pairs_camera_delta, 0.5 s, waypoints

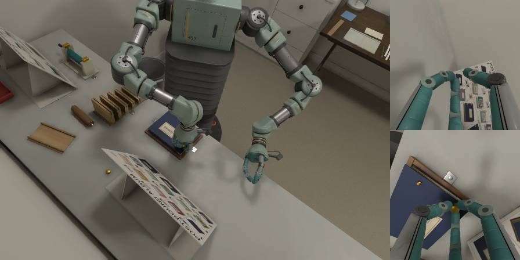R -49 66 1063, -13 56 82, -50 68 -54, 13, tips 0 -14 146, 13 6 146, -12 8 147. L 230 195 972, -28 82 -50, 27 -43 -86, 12, tips 0 27 147, 8 -4 147, -5 -3 145. Base. Camera 968, 12 -56 -82

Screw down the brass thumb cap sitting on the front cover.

R: position x=+0 y=+0 z=+0 rotation rx=-9.7 ry=+42.0 rz=+61.9 grip=-12 thumb thumb_x=+0 thumb_y=+10 thumb_z=-4 index index_x=-14 index_y=-5 index_z=-7 middle middle_x=+14 middle_y=-11 middle_z=-9 | L: position x=+0 y=+0 z=+0 rotation rx=+0.0 ry=+0.1 rz=-0.1 grip=-2 index index_x=-2 index_y=+0 index_z=-1 middle middle_x=+1 middle_y=+0 middle_z=-1 | base forward=+0 left=+0 turn_left=+0.0
